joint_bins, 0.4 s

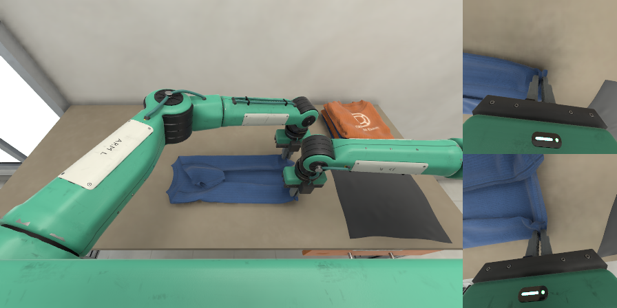R joints 77 54 -100 130 -109 80 -101, 408 -211 843, 0 -1 -100, 0 -100 1, 5. L joints 83 -13 -101 61 88 -77 -104, 562 -212 841, 0 -1 -100, 0 -100 1, 8. Torso joints 624. Base. Head 0 52. Camera 131 -3 1407, 61 0 -79, 0 -100 0

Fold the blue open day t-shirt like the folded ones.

141 122 138 134 146 145 136 16 139 139 136 145 133 123 132 16 127 128 128 128 128 128
